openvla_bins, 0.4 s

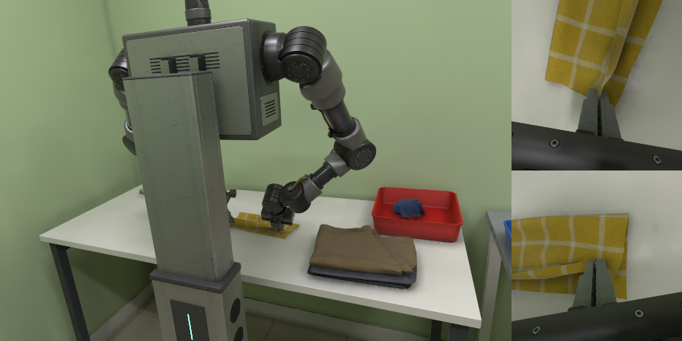R 93 211 1333, 15 58 80, 95 15 -28, 2. L -106 198 1440, 41 70 58, -34 71 -62, 2. Base. Camera 636, -8 -95 -30

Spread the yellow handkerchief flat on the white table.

131 106 133 93 114 130 10 132 105 132 118 127 133 1 128 128 128
